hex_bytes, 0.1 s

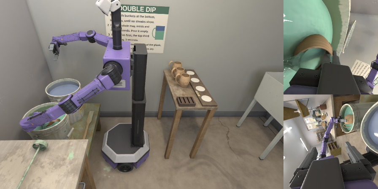R -722 563 1268, 19 26 -95, -5 97 26, 94. L -680 871 865, -4 47 88, -2 -88 47, 10. Base. Camera 1629, 3 60 80, 100 -5 0

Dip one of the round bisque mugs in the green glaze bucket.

8008008008008008000008068587DF7837FD806FFF800800800
